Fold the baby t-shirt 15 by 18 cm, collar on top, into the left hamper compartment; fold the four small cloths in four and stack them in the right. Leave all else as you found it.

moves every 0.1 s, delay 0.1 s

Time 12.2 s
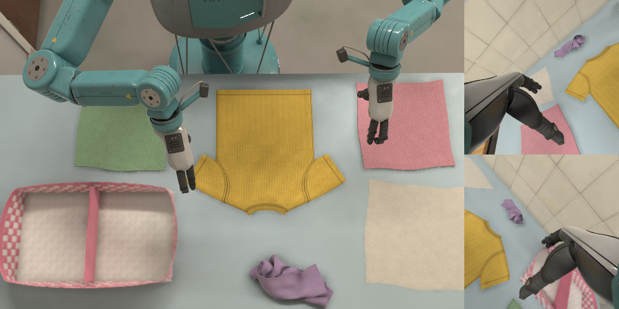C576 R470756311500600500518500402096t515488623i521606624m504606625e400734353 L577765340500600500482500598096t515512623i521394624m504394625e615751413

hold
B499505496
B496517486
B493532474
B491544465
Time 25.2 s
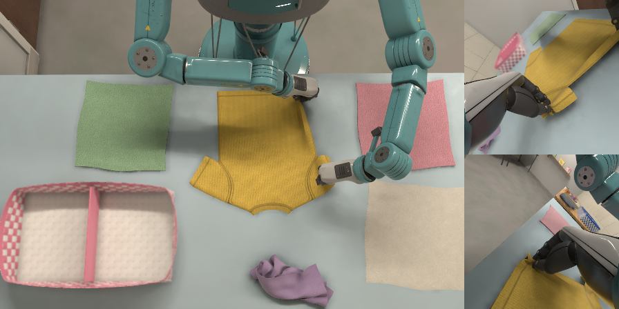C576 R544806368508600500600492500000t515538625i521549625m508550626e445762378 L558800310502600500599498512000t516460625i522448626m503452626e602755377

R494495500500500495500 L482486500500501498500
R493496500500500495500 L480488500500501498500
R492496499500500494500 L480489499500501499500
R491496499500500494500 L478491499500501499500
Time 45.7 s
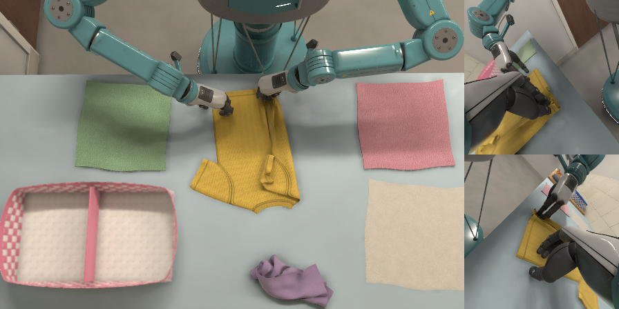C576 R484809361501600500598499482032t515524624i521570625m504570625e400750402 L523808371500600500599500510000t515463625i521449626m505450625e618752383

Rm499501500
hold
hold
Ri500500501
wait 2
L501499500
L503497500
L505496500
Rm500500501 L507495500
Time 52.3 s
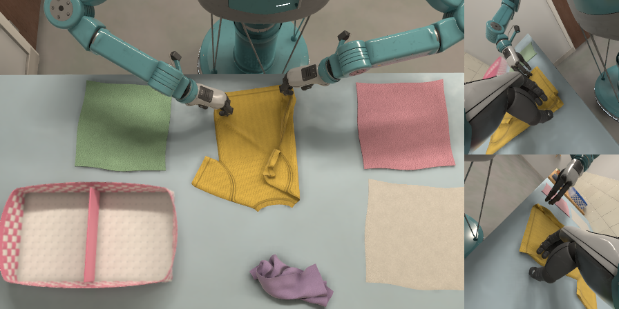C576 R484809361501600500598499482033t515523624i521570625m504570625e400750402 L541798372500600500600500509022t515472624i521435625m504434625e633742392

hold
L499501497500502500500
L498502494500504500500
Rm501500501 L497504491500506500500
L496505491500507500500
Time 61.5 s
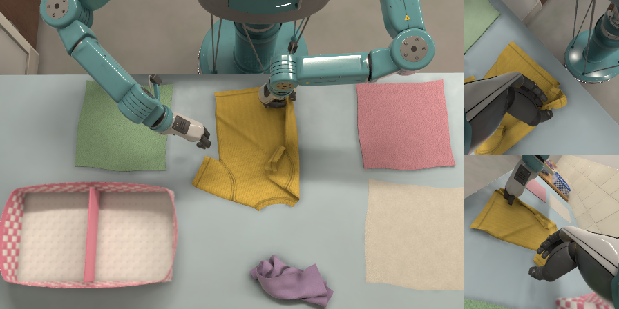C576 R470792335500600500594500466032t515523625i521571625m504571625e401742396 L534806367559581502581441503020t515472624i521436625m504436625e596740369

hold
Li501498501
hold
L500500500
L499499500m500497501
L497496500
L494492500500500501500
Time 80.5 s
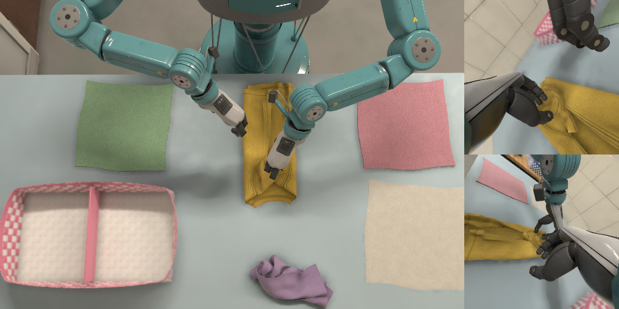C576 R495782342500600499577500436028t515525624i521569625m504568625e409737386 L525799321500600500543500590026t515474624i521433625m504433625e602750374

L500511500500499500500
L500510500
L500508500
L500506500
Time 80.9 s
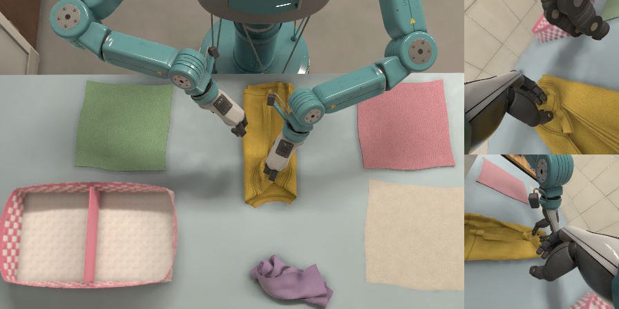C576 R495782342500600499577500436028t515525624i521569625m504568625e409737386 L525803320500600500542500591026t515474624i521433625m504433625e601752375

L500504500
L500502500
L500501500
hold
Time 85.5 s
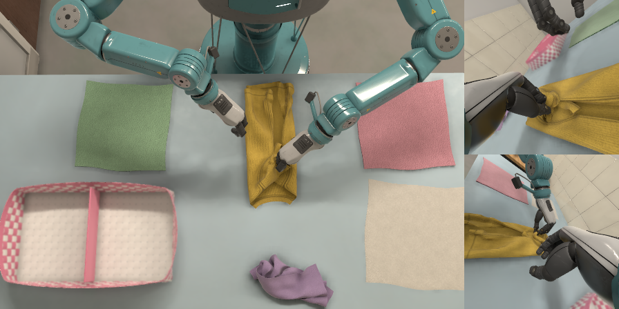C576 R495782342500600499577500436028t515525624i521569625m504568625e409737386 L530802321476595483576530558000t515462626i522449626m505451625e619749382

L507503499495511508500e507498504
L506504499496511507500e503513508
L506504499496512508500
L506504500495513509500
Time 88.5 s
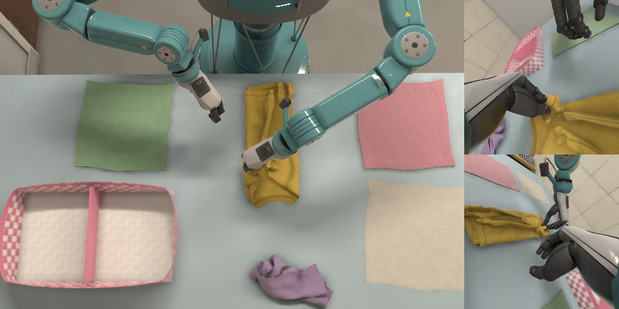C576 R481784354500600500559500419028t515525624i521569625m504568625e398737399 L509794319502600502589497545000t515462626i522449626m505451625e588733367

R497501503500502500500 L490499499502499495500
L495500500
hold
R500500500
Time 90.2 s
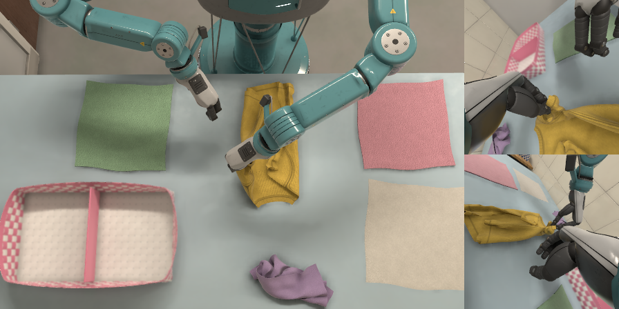C576 R480784355500600500557500418028t515525624i521569625m504568625e397737400 L503785318508600504588491546000t515462626i522449626m505451625e580728366

L500499500
hold
hold
hold
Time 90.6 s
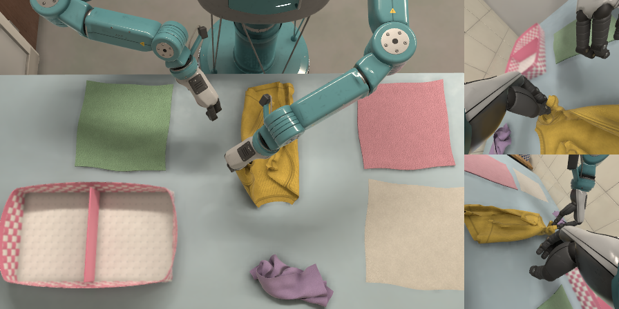C576 R480784355500600500557500418028t515525624i521569625m504568625e397737400 L503785318508600504588491546000t515462626i522449626m505451625e580728366

L500502499
L500504499500500501500
L499507499
L500509498499500501500
L499510498499500502500
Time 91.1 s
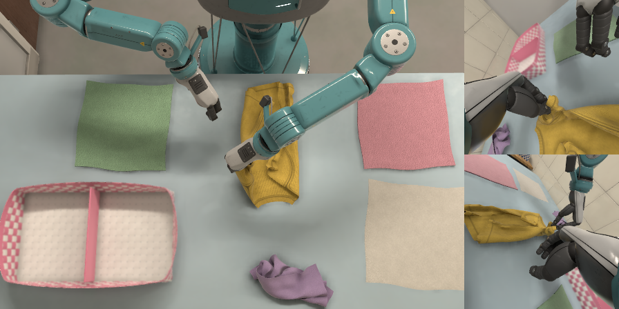C576 R480784355500600500557500418028t515525624i521569625m504568625e397737400 L503786318507600504588492547000t515462626i522449626m505451625e580729366

L500509499499500503500e504503501
L503507500498501503500
L506506500497501504500
L509506500497502506500
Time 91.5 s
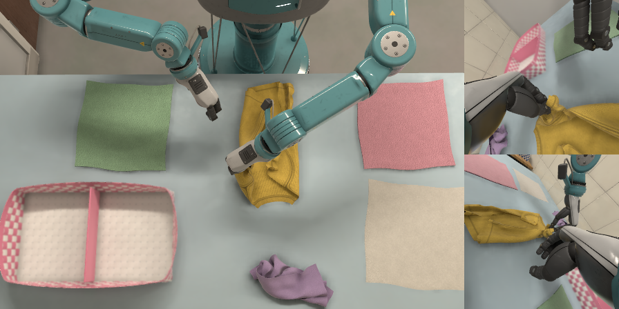C576 R480784355500600500557500418028t515525624i521569625m504568625e397737400 L503790317503600502589496546000t515462626i522449626m505451625e582731366

L513505500496502508500
L516505501496503509500
L517505501496503510500
L515506501496503510500
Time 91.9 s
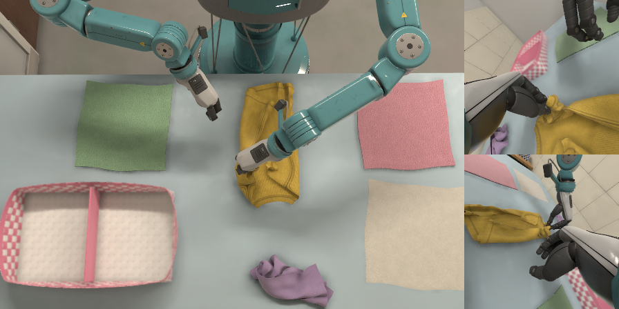C576 R480784355500600500557500418028t515525624i521569625m504568625e397737400 L509793317491599496590510543000t515461626i522449626m505451625e595737369

L514506501496503509500
L513507500496502508500
L513508500496502508500
L513509501497502509500
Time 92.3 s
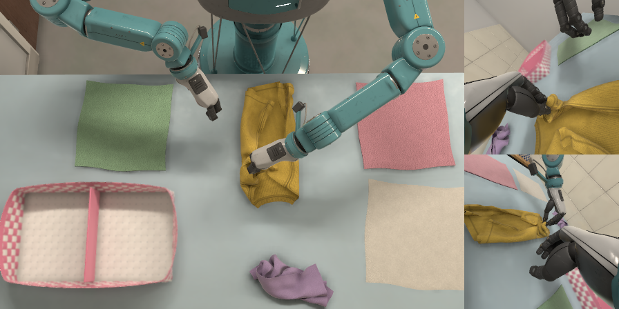C576 R480784355500600500557500418028t515525624i521569625m504568625e397737400 L514795317478597490589525538000t515461626i522449626m505451625e604744373

L512511502497502510500
L512511502496502510500
L512511501496502509500
L511511501496502509500
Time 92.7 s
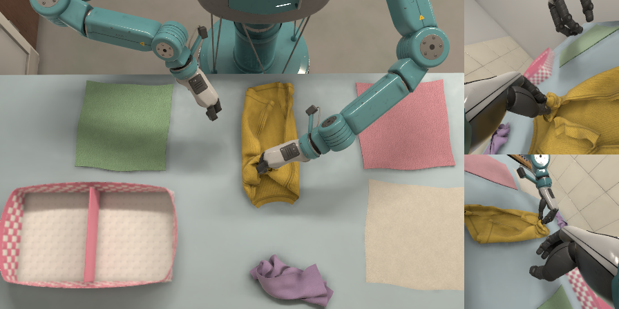C576 R480784355500600500557500418028t515525624i521569625m504568625e397737400 L518799317465593487586537535000t515461626i522449626m505451625e608752377

L510511501497502508500
L509509501497502507500
L508508501497501506500
L506506501498501504500
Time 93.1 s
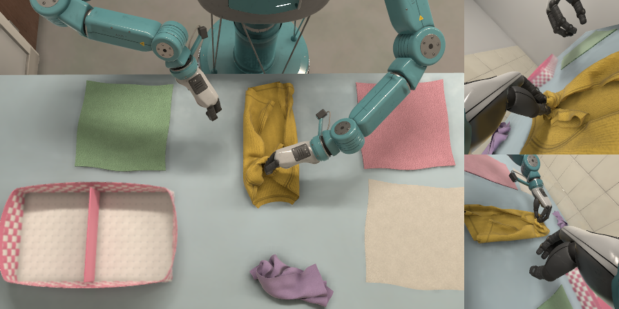C576 R480784355500600500557500418028t515525624i521569625m504568625e397737400 L522803318454587483582549530000t515461626i522449626m505451625e610762384

L504504500499501503500
hold
hold
hold
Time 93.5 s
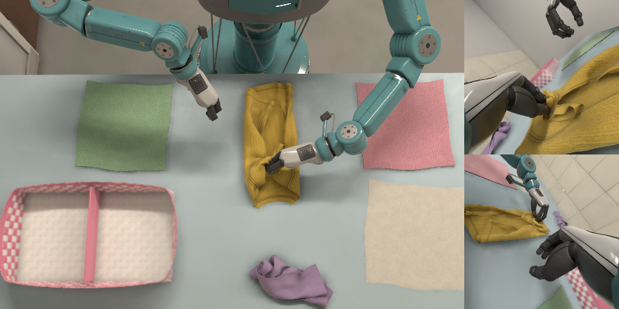C576 R480784355500600500557500418028t515525624i521569625m504568625e397737400 L524804318450585482580553528000t515461626i522449626m505451625e610766387

hold
R504502501501501500500 L500500500500500499500
R509503502502503501500 L500501501
R515505503503505501500 L501501501501500498500
R521507504503506502500 L501501501502499497500
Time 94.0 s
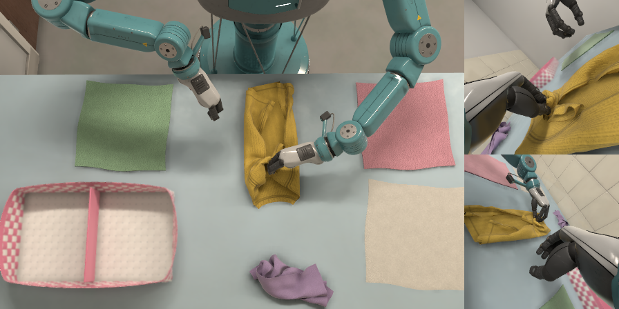C576 R482785356500600501555501417028t515525624i521569625m504568625e399738398 L524804318450585482580553528000t515461626i522449626m505451625e610765386

R527509505504508503500 L501500500502499496500
R531510505505509503500 L501501501502500495500
R534511506506510502500 L501501501501500495500e503488493
R534512506506510503500 L501501501501500496500
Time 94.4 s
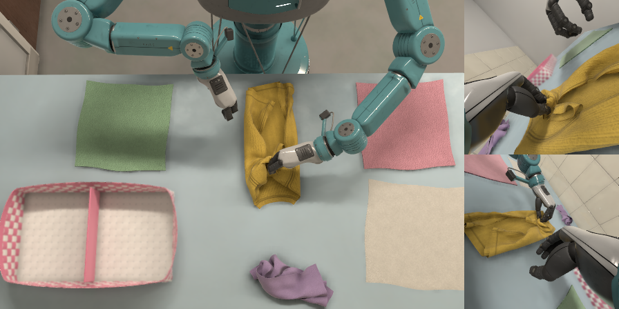C576 R495789358497600509544510411028t515525624i521569625m504568625e415744384 L524805318456589484583546530000t515461626i522449626m505451625e611761384

R533513506505510503500 L500501501502500496500
R531513506505509502500e540509482 L500501501502500495500
R527512506504508502500 L499502501502499495500
R522511505504507502500 L500502501502499495500
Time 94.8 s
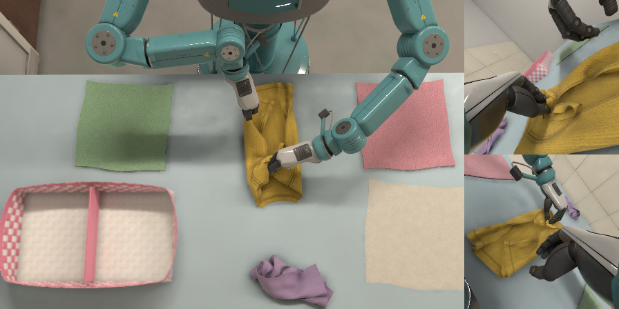C576 R507794361495598517531518407028t515525624i521569625m504568625e428748377 L525806319462591486586541531000t515461626i522449626m505451625e612758382

R518512504503506501500 L500502501502499495500
R514513503503505500500 L500502501502499495500
R511512502502504500500 L500502500502499495500
R508511502502502500500 L500503500502499495500
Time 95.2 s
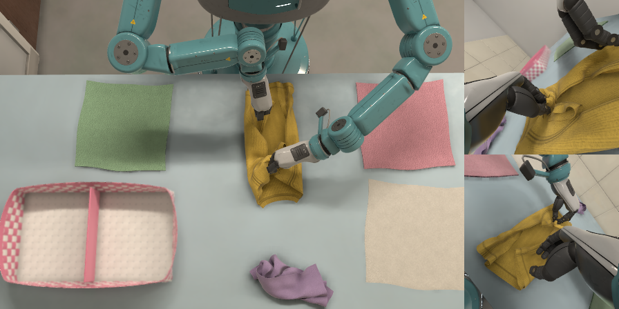C576 R515799363495597522522523405028t515525624i521569625m504568625e438752375 L525806319468594488588534534000t515461626i522449626m505451625e611754380

R505509502501501500500 L500503501502499496500
R502509501 L500503501502500496500
R501508501 L500503501501500497500
R501508501
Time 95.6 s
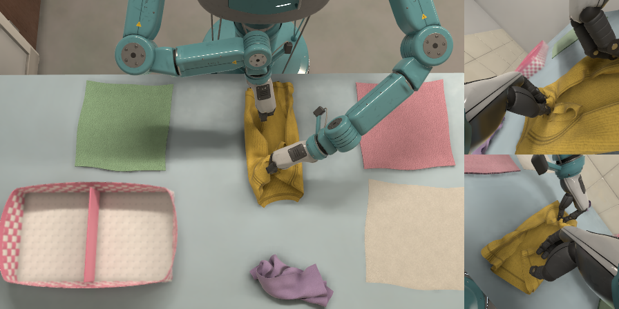C576 R517804364495597524520525405028t515525624i521569625m504568625e441755375 L525807319475596490589527536000t515461626i522449626m505451625e610751378

R501507500 L501503500
R500505500
R500504500
R500503500
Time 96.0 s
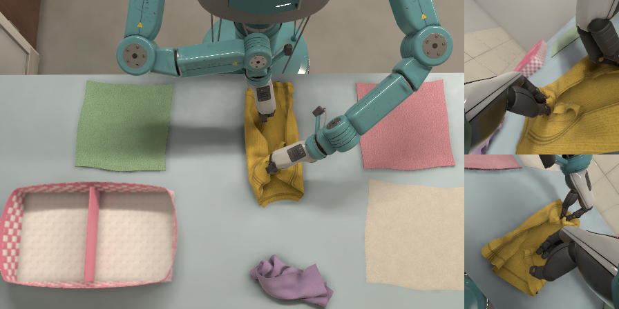C576 R518806364495597524520525405028t515525624i521569625m504568625e441756376 L525807319476596490590526536000t515461626i522449626m505451625e610751378

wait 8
Ri501500500
hold
hold
hold
hold
hold
Ri499500500
hold
hold
hold
hold
hold
hold
hold
Ri500500501
hold
hold
hold
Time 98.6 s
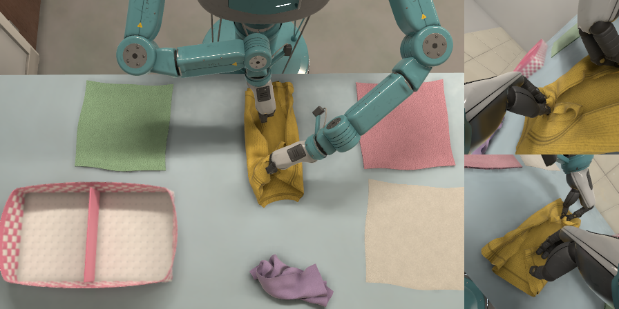C576 R518807364495597524520525405028t515525624i521568626m504568625e441756376 L525807319476596490590526536000t515461626i522449626m505451625e610751378

hold
Ri501500499
hold
hold
Ri500501500
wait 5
R500501501i499501500
R501501502
R501501502
R500501503500500501500
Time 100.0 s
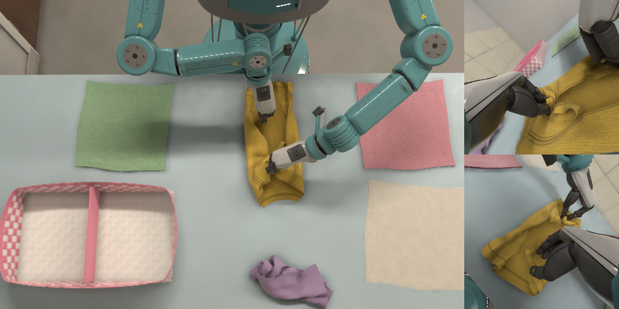C576 R518807364495597524520524405028t515525624i521569625m504568625e441756376 L525807319476596490590526536000t515461626i522449626m505451625e610751378

R500501504m500500501
R501501505
R501501506i501500501
R501501507
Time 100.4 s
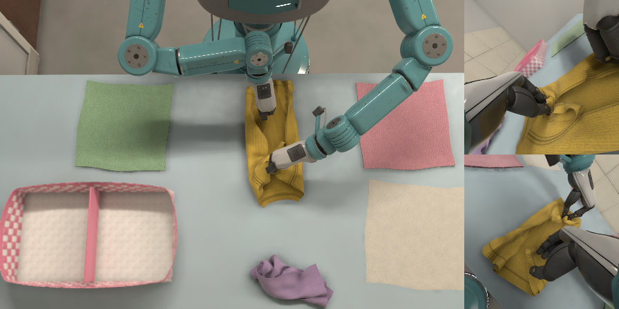C576 R518807366495597524520524405028t515525624i521569625m504568626e442757376 L525807319476596490590526536000t515461626i522449626m505451625e610751378

R501501507
R501501508i500499500
R501501509
R502502509
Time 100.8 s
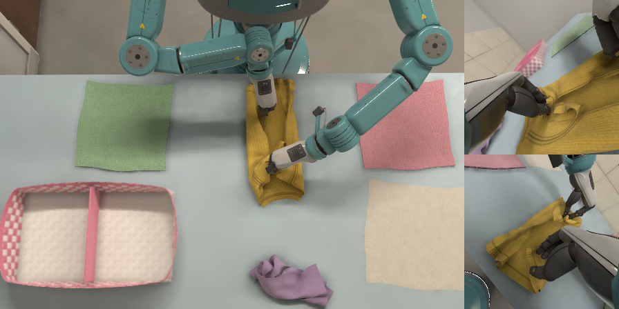C576 R518807369495597524520524405029t515525624i521569626m504569626e442758376 L525807319476596490590526536000t515461626i522449626m505451625e610751378

R502502508m500500499e502499500
R501501507i500499499
R501501507
R501501506i500499499
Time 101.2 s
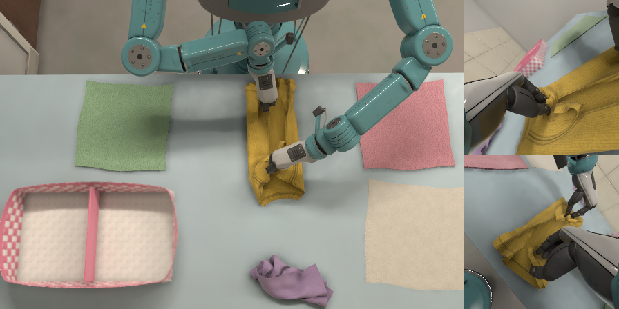C576 R519807372495597524520524405028t515525624i521568625m504569625e444758376 L525807319476596490590526536000t515461626i522449626m505451625e610750378

R501501505i500499500
R500501503 L501503500500500499500
R500501502
Rm500499501
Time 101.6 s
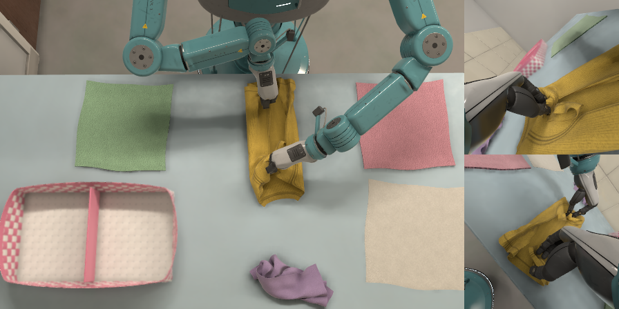C576 R519807374495597524520524405028t515525624i521568625m504569625e444758376 L525807319476597490590526536000t515461626i522449626m505451625e610750378

hold
hold
hold
L500500500
hold
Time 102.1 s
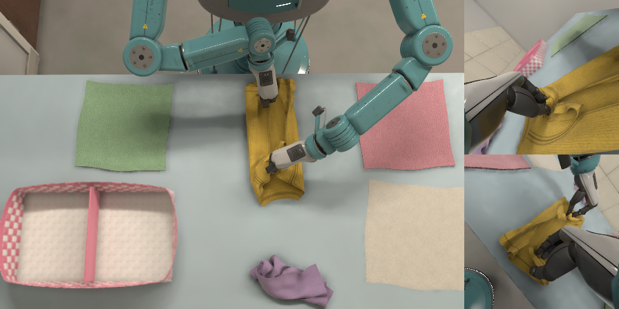C576 R519807374495597524520524405028t515525624i521568625m504568626e444758376 L525806319477597490590525536000t515461626i522449626m505451625e610750378

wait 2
L500500500
Rm500501499
Ri500500501
hold
R500500500 Lt504466483i497523488m500510494
R499497500499499500500m500500501 L500503500t503477490i498513494m500503497
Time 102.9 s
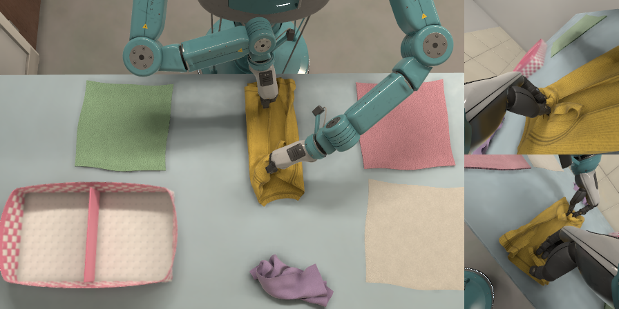C576 R519807374495597524520524405028t515525624i521568626m504569625e444758376 L525806319476597490590525536000t515461626i522449626m505451625e610750378

R499493500498499499500i500500499 L500504500t501497497i499495500m499491500
R499489500497499499500i500500499 L500503500t501509499i499492499m499488500
R498486499497499499500 Lt501512499i499487499m499486500
R498486498496498499500 Lt501514500i500486499m500489500
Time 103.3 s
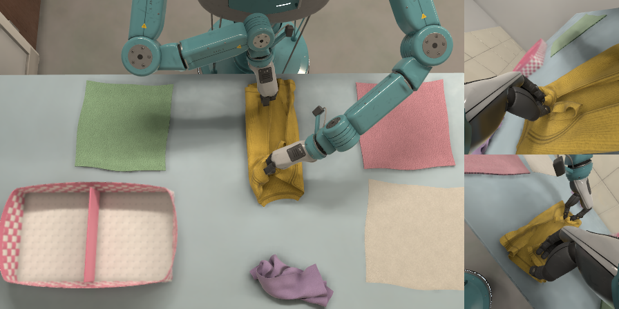C576 R519803374495598520522521405028t515525624i521568625m504569626e443757376 L525807319476597490590526536008t515464623i521441625m504440625e610750378

R498488498496497499500 L501502500t500513500i500492500m500494500
R497491496497496499500 L501502500t500511501i500498500
R495493492498495499500 L501502500501500501500t500510502m500500501
R493495488498492498500 Lt500498501m500501500
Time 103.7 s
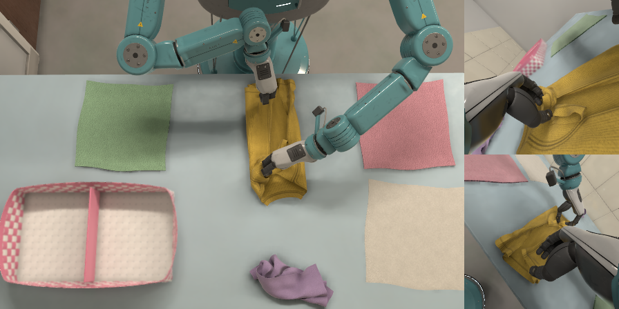C576 R518799373496599515526516405028t515525624i521568625m504569626e442755375 L525807319476597490590526536022t515471623i521434625m504434625e610750378

R492496484498489498500 L501501500t501487498i500506499m500504499
R490496479498487498500 L502499500500500499500t502478494i500511496m500506497
R488496475498486498500 L502494501500500499500t502481494i500511497m500506498
R487495472497484498500e473484506 L503488501501500498500t500492498i500505499
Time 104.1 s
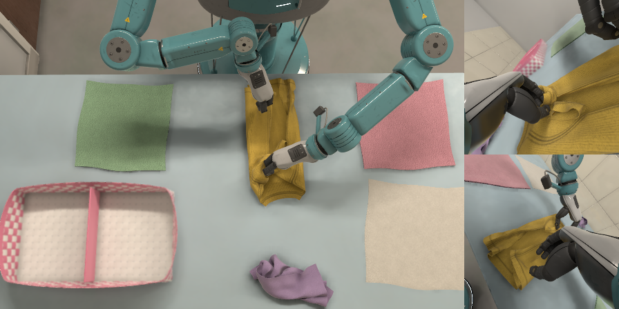C576 R514797365496599512542512410028t515525624i521568625m504569626e433751376 L526806319476597491590525536002t517457620i521441623m504439623e610750378

R487496470497483498500e474483506 L504484501501500498500t499501501i500501501m500501501
R486497468498482498500 L505484501501500497500t499503501i500500501
R485497468498481498500 L506486501501500497500t499504502
R485497467497481497500 L509488501501501497500t499504502i500499500m500500501
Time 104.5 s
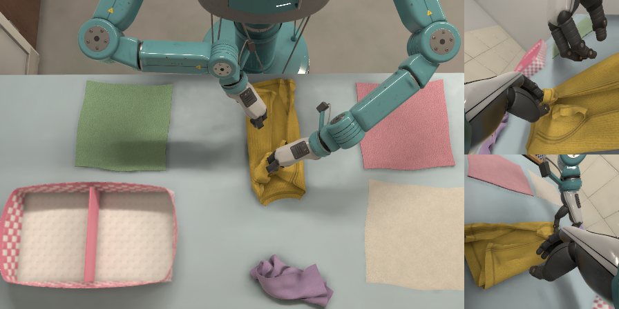C576 R507795350496600507567508426028t515525624i521568625m504569626e421743380 L528799320480598492591521537003t516459621i521441624m504440624e613745377

R486497467497482497500 L513490502502501497500t500504502i500498500
R486497468498483498500 L517490503502502497500
R487497470498483499500 L520491503502502496500t500510501i500495501m500494500
R488498472498484499500 L521492503501503496500
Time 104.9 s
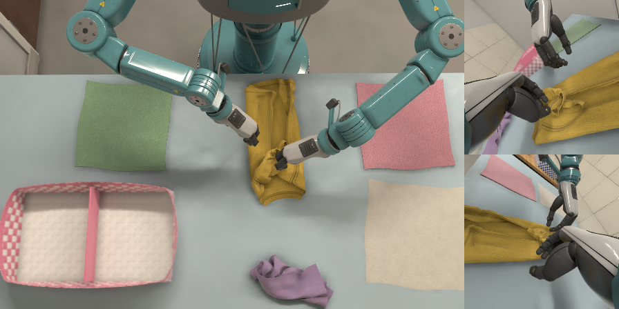C576 R502794338498600504582504443028t515525624i521568625m504569626e417740381 L534796321484599495592517535008t516463623i521439624m504440625e616742378

R489499475498486498500 L522492502501503496500
R491499479498488498500 L521493502502503496500t500503501
R493499483498490499500 L518494502502502497500e508491503
R495499488499493500500 L513496502501501498500
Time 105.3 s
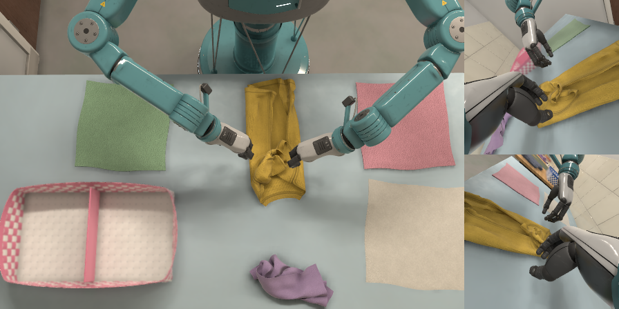C576 R497793327501600501592500462028t515525624i521568625m504569626e419740379 L544792322490599497594510531022t515472624i521435625m504434625e621738380

R496500493499496500500 L509497501500501499500
L504499501500501499500
hold
hold
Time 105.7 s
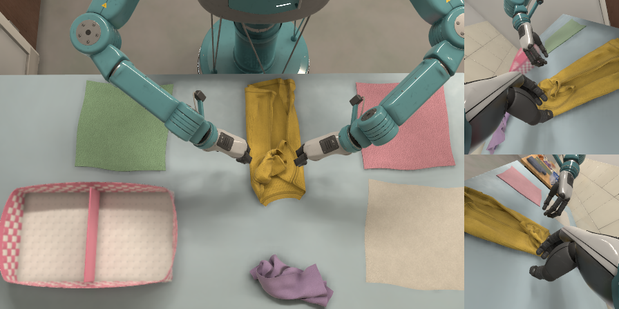C576 R496793325501600500594499465028t515525624i521568625m504569626e420740379 L546791323492600497595509530022t515472625i521435625m504434625e622737381

hold
R501500502500501501500 L500500502501499500500t500503499i500497500m500498500
R502500505501503501500e499495500 L499500506501497499500
R503501510502505502500e497494501 L498501511502494498500t500502500
R503501514502508502500e496495501 L498501516503491497500
